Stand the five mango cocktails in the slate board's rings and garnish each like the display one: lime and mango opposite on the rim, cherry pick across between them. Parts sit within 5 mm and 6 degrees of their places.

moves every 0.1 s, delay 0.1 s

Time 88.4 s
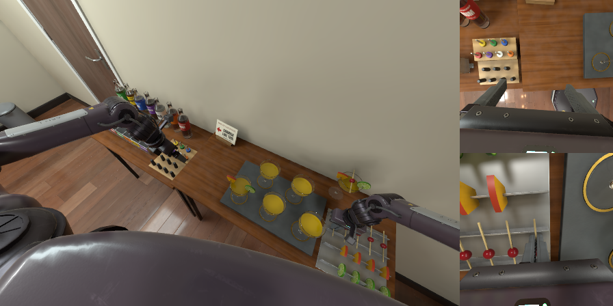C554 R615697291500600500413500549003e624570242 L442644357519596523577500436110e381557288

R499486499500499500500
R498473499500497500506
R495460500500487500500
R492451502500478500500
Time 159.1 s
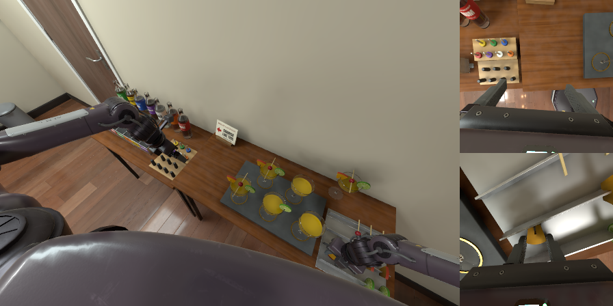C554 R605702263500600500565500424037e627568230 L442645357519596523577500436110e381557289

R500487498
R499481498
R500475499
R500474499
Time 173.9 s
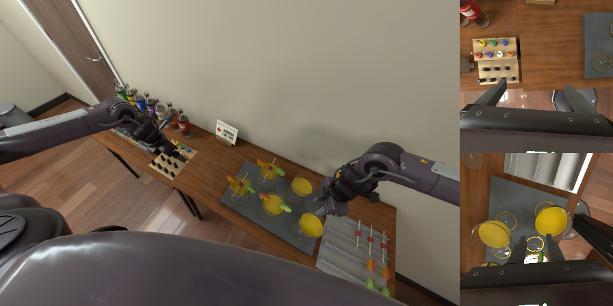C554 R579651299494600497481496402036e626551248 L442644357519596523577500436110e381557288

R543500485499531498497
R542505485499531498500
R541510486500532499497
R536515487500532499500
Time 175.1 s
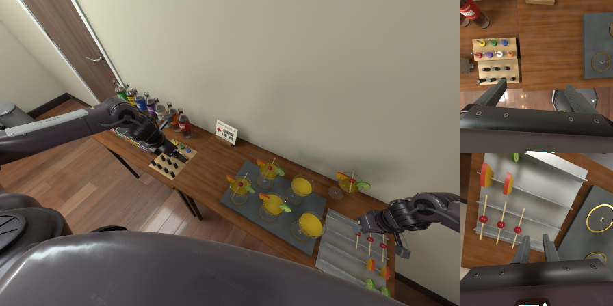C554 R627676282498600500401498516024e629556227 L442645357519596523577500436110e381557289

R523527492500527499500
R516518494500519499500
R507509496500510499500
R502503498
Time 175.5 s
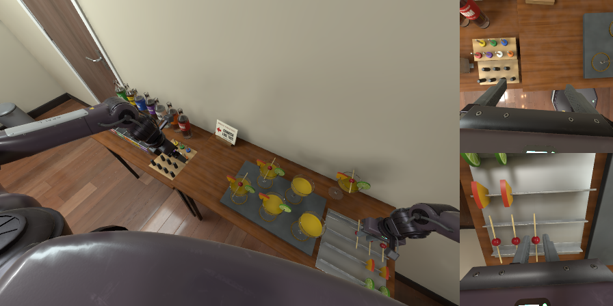C554 R635686280500600500412500547024e628560230 L442645357519596523577500436110e381557289

R500500499501501500500
hold
hold
hold
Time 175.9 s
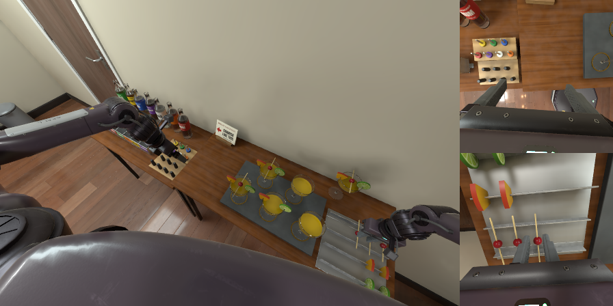C554 R636687279500600500414500550024e628561230 L442645357519596523577500436110e381557289

hold
R499504500499500500496
R499509499
R498514499
R499517499500499500496
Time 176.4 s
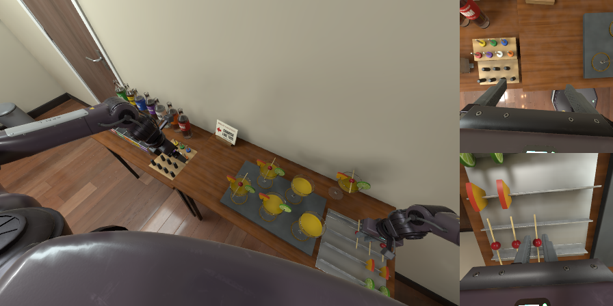C554 R636690279500600499414500550020e628562232 L442645357519596523577500436110e381557289

R499516499
R500513498500500499496
R500507499
R500501499500500500497
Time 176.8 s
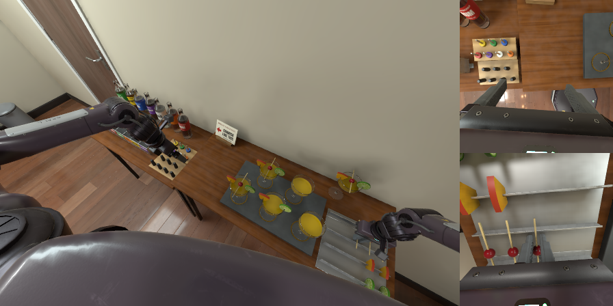C554 R635697279500600499413501550013e626566235 L442645357519596523577500436110e381557289

hold
R499499499500500500497
hold
R499497500500500500497
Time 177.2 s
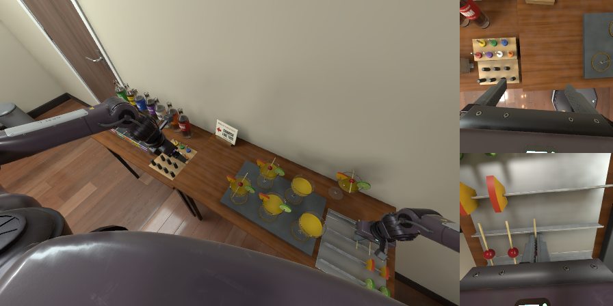C554 R635697279500600499413501550003e626567235 L442645357519596523577500436110e381557289

R500487500
R500474499e505484491
R500460499501497500506
R499450499500492500500
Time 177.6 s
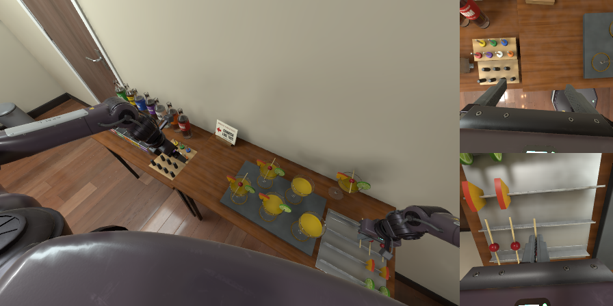C554 R635689279500600499413501549002e627563233 L442645357519596523577500436110e381557288

R499445499500482500500
R499444499500473500500
R500445499499468500500
R500446500499466500500
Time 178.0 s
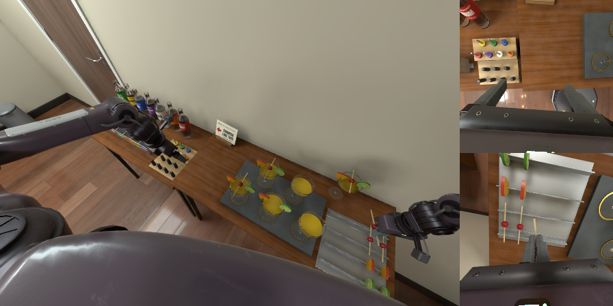C554 R635665279501600500402501521003e629553220 L442645357519596523577500436110e381557289

R498447501499466501500
R494450501499467501500
R487457503500467500500
R479465507500466500500
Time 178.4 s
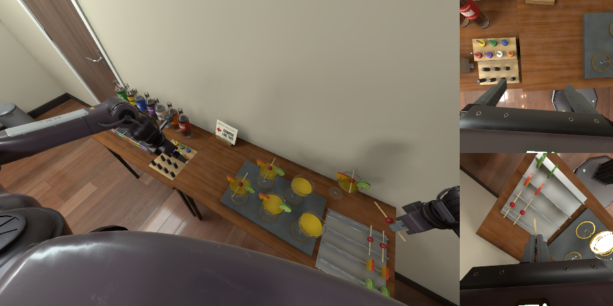C554 R634643280500600500404500471003e628550212 L442645357519596523577500436110e381557289

R469476510499466500500
R461485514499466500500
R454493517500467500500
R450498518500468501500e502498531 Le501501502
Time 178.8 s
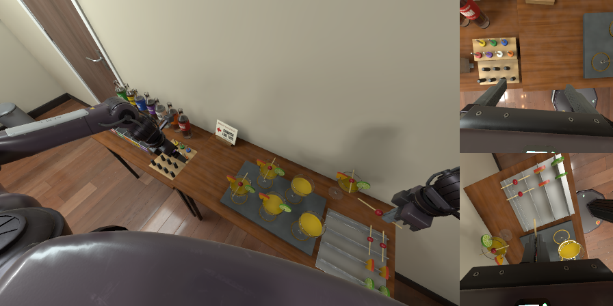C554 R622634285501600499427500432003e629549215 L442645357519596523577500436110e381557289

R449500517500468501500e501497537
R449499518500467500500e498497540
R448500517500467500500e495497545
R448500518500467501500e491490548
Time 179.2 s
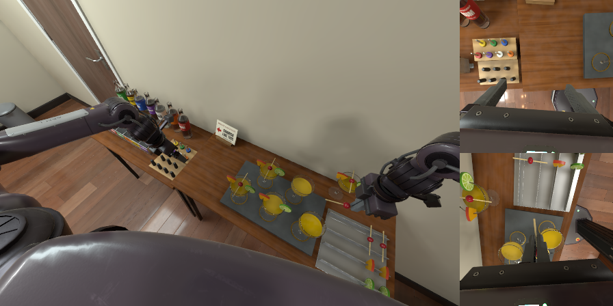C554 R597634294501600499475499403003e629548229 L442645357519596523577500436110e381557289

R449504518500467501500e486482553
R451508517500467501500e482483552
R453514516500467500500e478493551
R455519515500468500500e475503549
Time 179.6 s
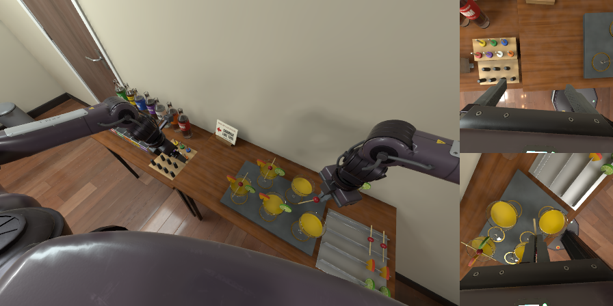C554 R578636302500600499519499402003e624542251 L442644357519596523577500436110e381557289

R457525514501468501500e474508544
R459530514501468501500e472517540
R462531513500469501500
R466528511500472501500
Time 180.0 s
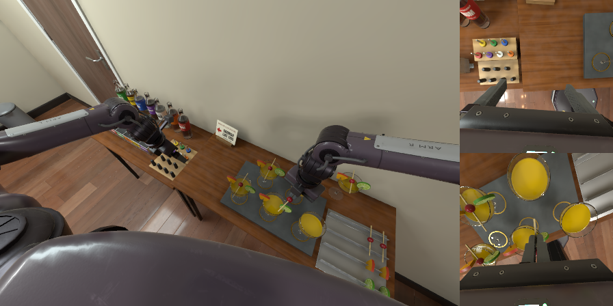C554 R557649310501600499568499427003e613545271 L443645357519596523577500436110e381556288

R476520508501480501500
R487512503501488500500
R496504500
hold
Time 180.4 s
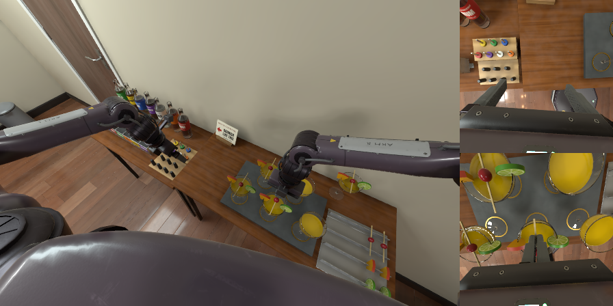C554 R548656313501600499585499448003e604551280 L443644357519596523577500436110e381556288

hold
hold
hold
hold
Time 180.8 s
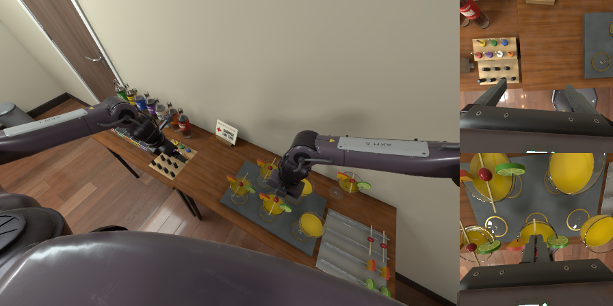C554 R548656313500600499585499447003e603551281 L443644357519596523577500436110e381557288

R501499499
R502499499
hold
hold
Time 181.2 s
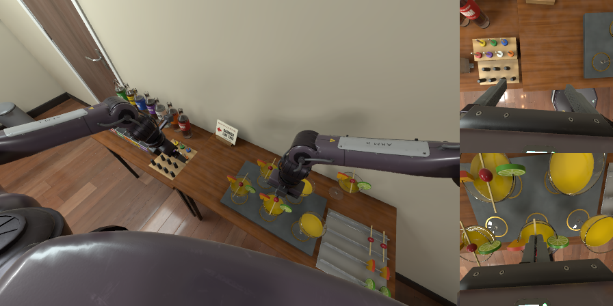C554 R548656313501600499585499447003e604551281 L443644357519596523577500436110e381557288

hold
R501504498
R501509498501500501500
R501512498
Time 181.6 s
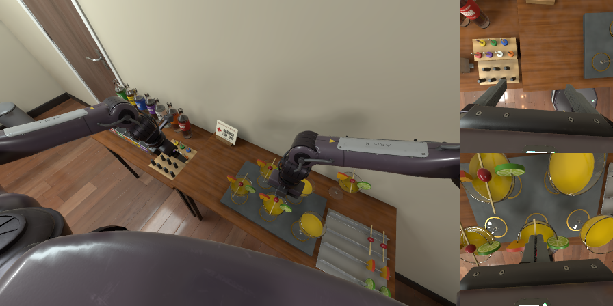C554 R548657313500600500585499447003e603551281 L443644357519596523577500436110e381557288

R502514499
R501512499
R501509499500500500512
R500505498
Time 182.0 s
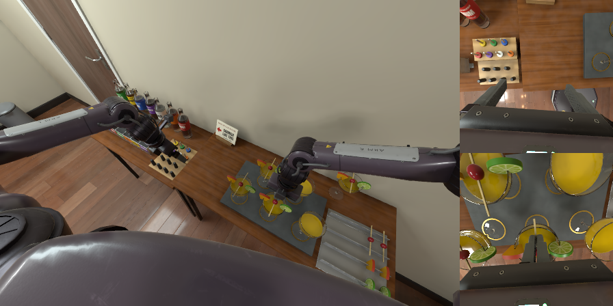C554 R548662313500600500585500447003e603554281 L443644357519596523577500436110e381557288

hold
hold
R501499499
hold
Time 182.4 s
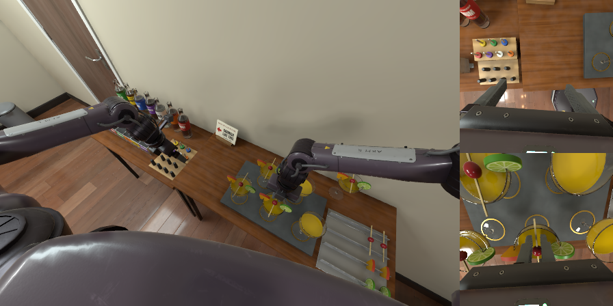C554 R548664313500600500585500447015e603555281 L443644357519596523577500436110e381557288

R501497499
R501487499
R502476498500500500540
R507472496500502500500
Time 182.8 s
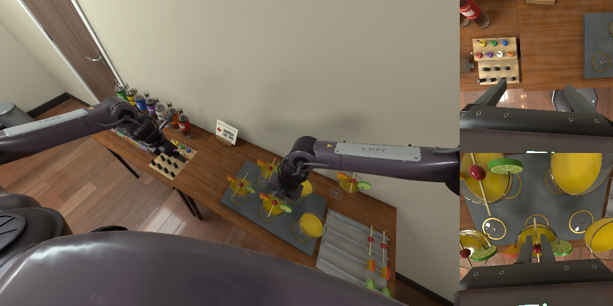C554 R548660313500600500585500447021e603554281 L443644357519596523577500436110e381557288

R515473493500506500500e513484489
R530483487500512500500e523487479
R544493481500517500500
R550498478500521500500
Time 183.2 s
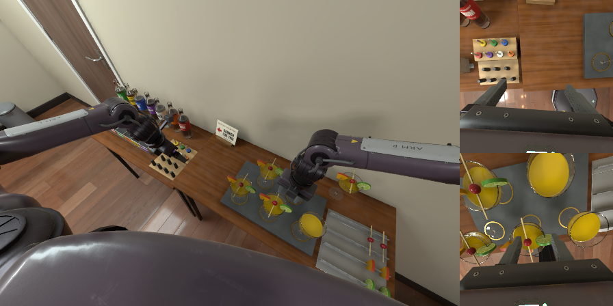C554 R558652309500600500578500437055e611548274 L443645357519595523577500436110e382557288

R550498476500522500500
R547499472500520500500
R544501469500519500500
R540506465499519500500
